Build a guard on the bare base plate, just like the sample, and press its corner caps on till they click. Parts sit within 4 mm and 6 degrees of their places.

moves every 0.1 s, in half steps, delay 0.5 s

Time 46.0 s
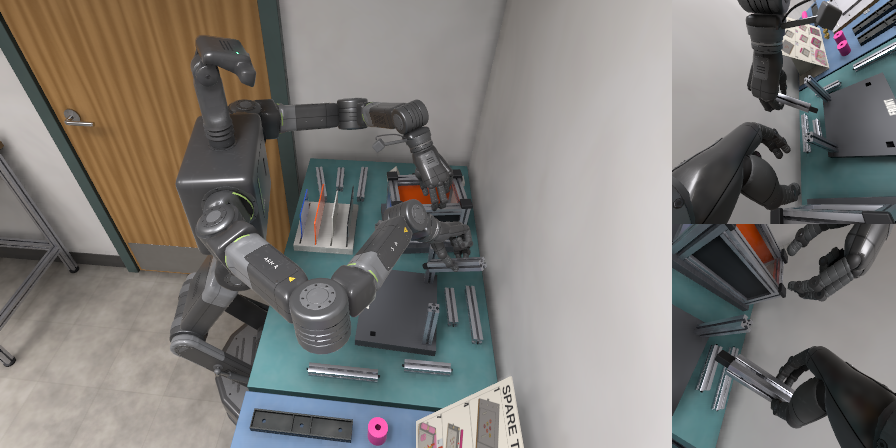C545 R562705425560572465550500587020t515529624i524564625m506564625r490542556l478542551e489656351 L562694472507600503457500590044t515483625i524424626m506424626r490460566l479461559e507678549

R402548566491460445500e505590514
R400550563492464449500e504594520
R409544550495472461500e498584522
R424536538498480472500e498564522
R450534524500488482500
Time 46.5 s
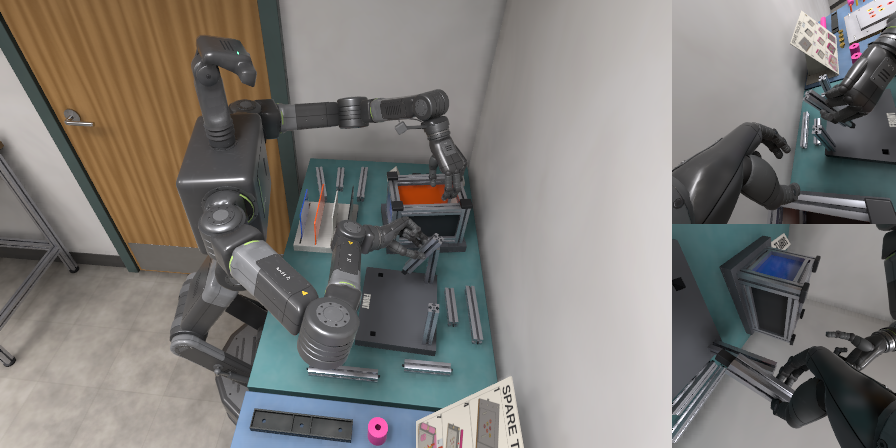C545 R542715443594531483517501598020t515529624i524564625m506564625r490542556l478542551e491673352 L564693475500600499453500588044t515483625i524424626m506424626r490460566l479461559e507677549

R473532512
R490520503
hold
R500498502
hold
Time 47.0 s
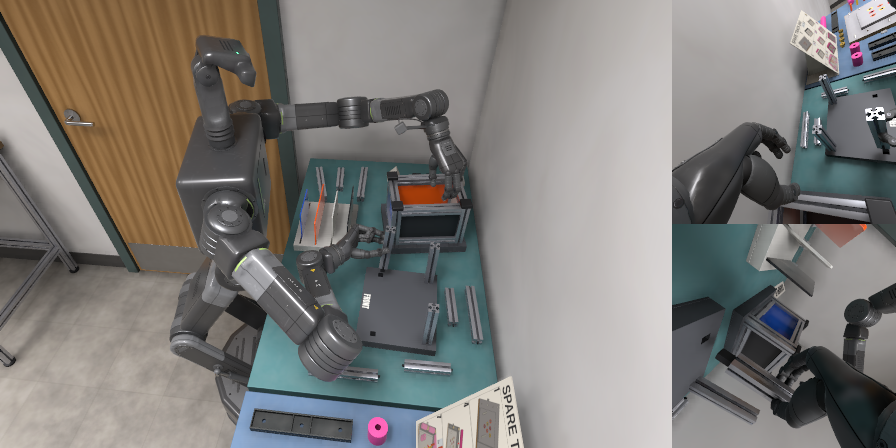C545 R524726453600505501498501600020t515529624i524564625m506564625r490542556l478542551e491692357 L564693475500600499453500588044t515483625i524424626m506424626r490460566l479461559e507677549

hold
R498498502500500496500
R496502502499500492500
R496504502499500492500
R496504502
R498504500
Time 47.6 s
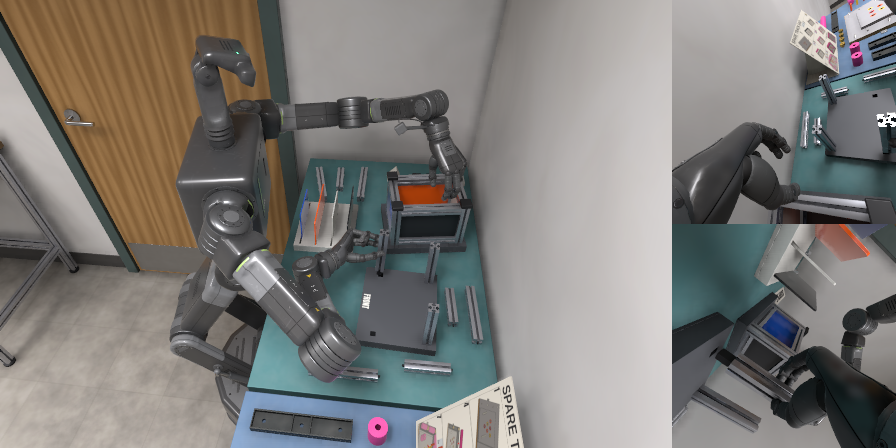C545 R523728453600505501498501600020t515529624i524564625m506564625r490542556l478542551e491694358 L564693475500600499453500588044t515483625i524424626m506424626r490460566l479461559e507677549

R498506500
R498506500
R498508502
R498510502
R498510502
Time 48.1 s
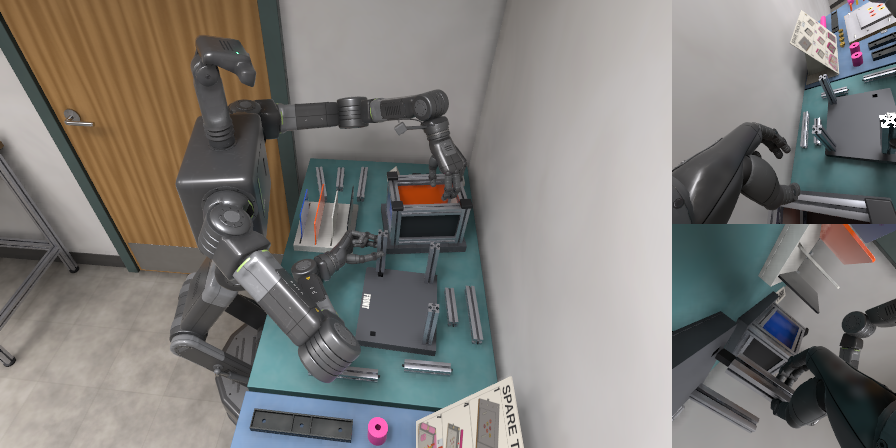C545 R523729453600500502498501600020t515529624i524564625m506564625r490542556l478542551e491696358 L564693475500600499453500588044t515483625i524424626m506424626r490460566l479461559e507677549

R498510500
R498510500
R498510502
R498510502
R498510502
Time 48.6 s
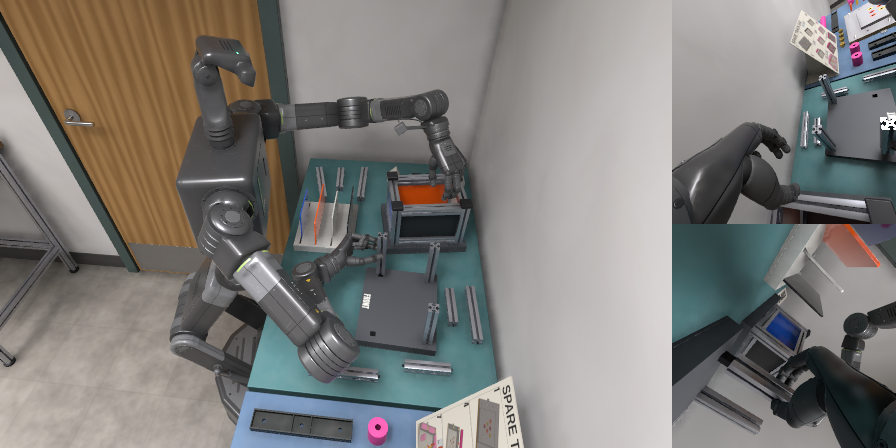C545 R523732453600500501499501600020t515529624i524564625m506564625r490542556l478542551e490697359 L564693475500600499453500588044t515483625i524424626m506424626r490460566l479461559e507677549

R498510502
R498508502
hold
hold
R496500500t501515496i499493498m500493498 L503500530503506494500t500501500i500499500m500499500
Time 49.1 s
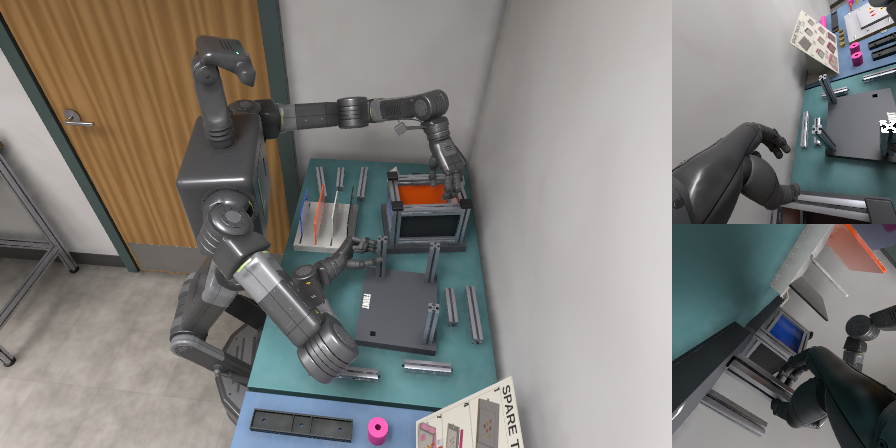C545 R523735453600500501499501600020t515529624i524564625m506564625r490542556l478542551e490699359 L564693475500600499453500588044t515483625i524424626m506424626r490460566l479461559e507677549

R494500499t500506498i500497499m500497499e506496503 L509504561507514489500t500504500i500495500m500495500
R492500501t500499500i500501500m500501500 L512508593507520485500e477504556
R492498503t500499500i500501500 L512512610507524485500e470506564
R484490501t500499500i500502500m500502500 L513516622506524482500
R472484500t500498500i500502500m500502500 L515520626506526480500
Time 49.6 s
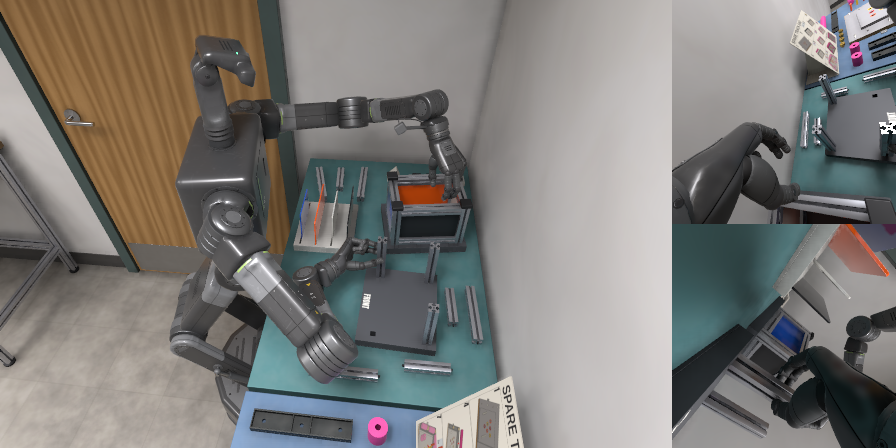C545 R523735453600500502498501600020t515529624i524564625m506564625r490542556l478542551e490700360 L565693476501600500455500589044t515483625i524424626m506424626r490460566l479461559e507678550

R464478499t500496500i500504500m500505500r500500501 L515522626506528478500
R462476499t500491500i500509500m500510500r500499504l500500503 L515526626506530478500
R476482500l500499504 L515536622504530476500
R490492501r500498507l501497504 L514548618502528476500
Rl501498504 L512568610502528476500
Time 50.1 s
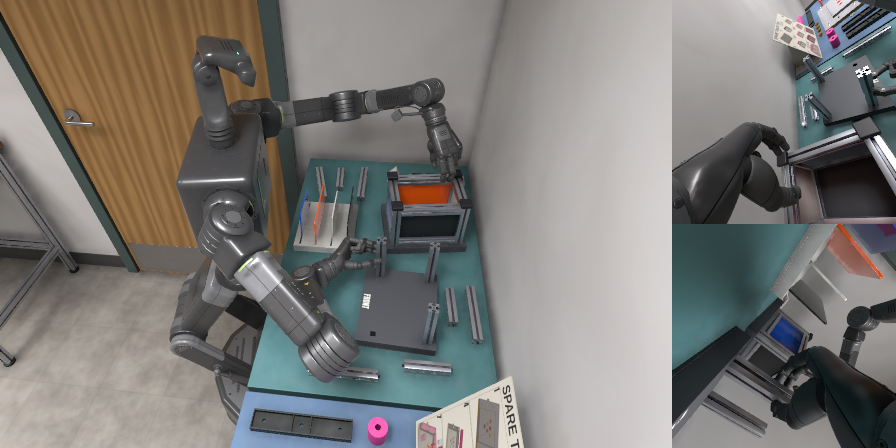C545 R520734453600500502498502600025t515526624i524566625m506566625r490542556l478542551e490699360 L569697504517598504473501596052t515487625i524419626m507419626r490460566l479461559e499680565

Rr500499505l500500503 L512584593502528478500e468530525
R498498498t501500500r500500502l500500503 L508602565502526482500
L504616545499522484500
Rr500500501 L500618522499516486500
L499608510501510490500
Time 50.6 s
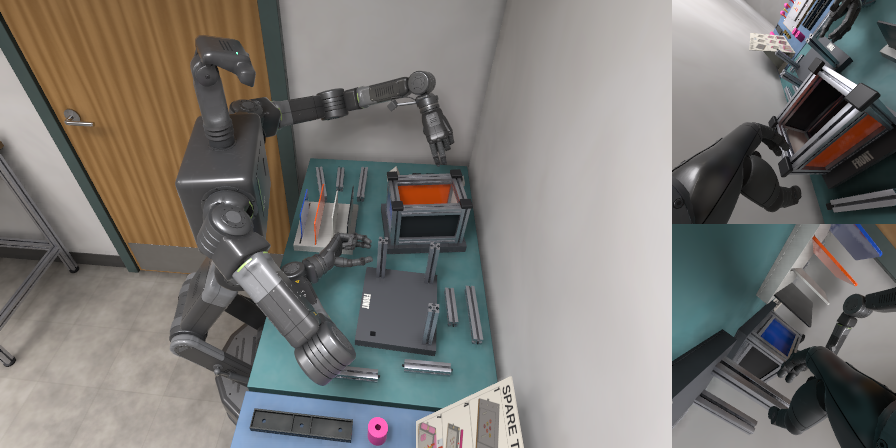C545 R515731454600500502498502600043t514518624i524575625m506576625r490540563l479539556e489700359 L574708535537593500499501600052t515487625i524419626m507419626r490460566l479461559e489687576

L498590504501506494500
L498568500500504496500
L498538500
L498510498
hold
